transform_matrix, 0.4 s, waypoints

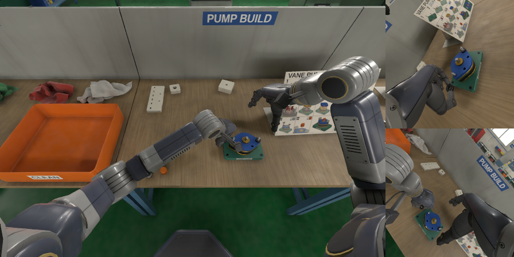R 463 -221 301, 0 0 -100, 92 39 0, 95, tips 15 -8 124, 23 102 125, 6 102 125, -10 40 66, -21 39 59. L 490 -129 108, 3 2 -100, -71 70 -1, 8, tips 17 -31 106, 18 -62 108, 7 -45 64, -10 -42 57, -22 -41 52. Base. Head 0 53. Camera 108 -2 706, 60 0 -80, 0 -100 0
right matrix: -0.392 0.920 -0.004 0.463 0.920 0.392 0.001 -0.221 0.003 -0.003 -1.000 0.301; gripper: 0.095; thumb: 0.015 -0.008 0.124; index: 0.023 0.102 0.125; middle: 0.006 0.102 0.125; ring: -0.010 0.040 0.066; little: -0.021 0.039 0.059
left matrix: -0.702 -0.712 0.031 0.490 -0.711 0.702 0.024 -0.129 -0.039 -0.006 -0.999 0.108; gripper: 0.008; thumb: 0.017 -0.031 0.106; index: 0.018 -0.062 0.108; middle: 0.007 -0.045 0.064; ring: -0.010 -0.042 0.057; little: -0.022 -0.041 0.052
base: 0.000 0.000 0.000
head: -0.001 0.926

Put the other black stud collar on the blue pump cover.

right matrix: -0.392 0.920 -0.005 0.463 0.920 0.392 0.002 -0.222 0.004 -0.003 -1.000 0.301; thumb: 0.015 -0.008 0.125; index: 0.023 0.102 0.126; little: -0.021 0.039 0.060
left matrix: -0.701 -0.712 0.039 0.515 -0.712 0.702 0.016 -0.174 -0.039 -0.017 -0.999 0.111; gripper: 0.000; thumb: 0.016 -0.033 0.105; index: 0.018 -0.057 0.106; little: -0.021 -0.041 0.052
